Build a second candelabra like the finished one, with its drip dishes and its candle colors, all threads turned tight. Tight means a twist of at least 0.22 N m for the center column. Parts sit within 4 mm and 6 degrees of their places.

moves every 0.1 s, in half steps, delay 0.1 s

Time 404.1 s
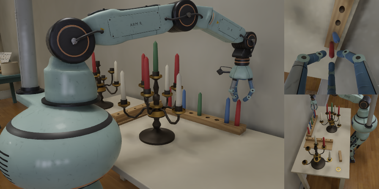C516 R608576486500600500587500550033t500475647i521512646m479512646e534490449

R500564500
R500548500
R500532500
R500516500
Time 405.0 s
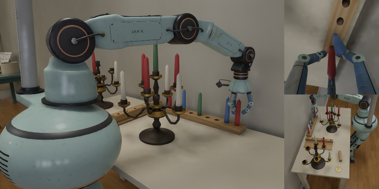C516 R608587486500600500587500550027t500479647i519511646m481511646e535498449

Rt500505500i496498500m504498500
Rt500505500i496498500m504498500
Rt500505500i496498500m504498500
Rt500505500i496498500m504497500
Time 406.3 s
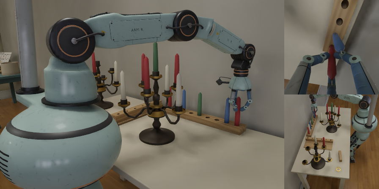C516 R609582486500600500587500550014t500486646i513508646m487508646e534493449

R500452500
R500462500
R500478500
R500490500i488492493m512494494
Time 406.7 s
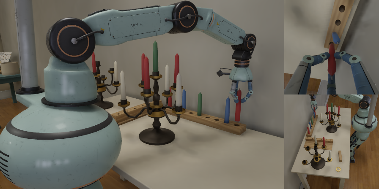C516 R608574486500600500587500550014t500486646i513508646m487507646e534488448

hold
hold
R500500500t500508496i491493495m509496495
R500492500t500507497i492494496m508497496
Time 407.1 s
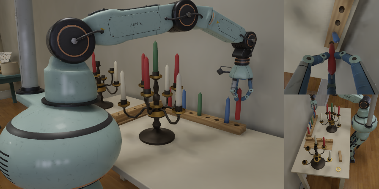C516 R608572486500600500587500550014t500486646i513508646m487507646e534487448

R500480500500498500500
R500456500500496500500
R497436500500494500500
R488418502500492500500
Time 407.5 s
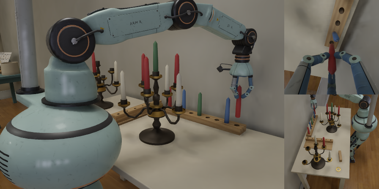C516 R608565487500600500586500551014t500486646i514508646m487508646e533482448

R475412507500488500500
R450420514498486501500
R427432520498484501500m508495496
R403452526500482500500t500509496i489493494m510495495
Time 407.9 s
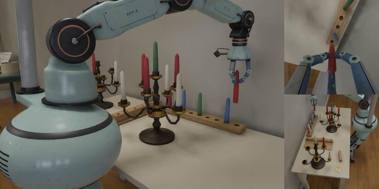C516 R601548489500600500581500559014t500486646i514508646m487508646e525463448

R384468531500482500500t500510495i488492493m511494494
R378476533498482501500i487491492
R376476537500482503500
R383478545500484503500
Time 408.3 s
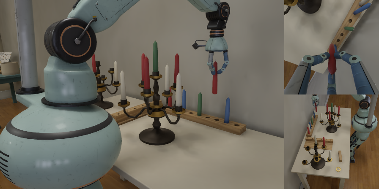C516 R576541495501600500572500570014t500486646i514508646m487508646e508443449

R386478556500484503500
R394478569500482503500
R402478579500482503500
R405478586500482500500
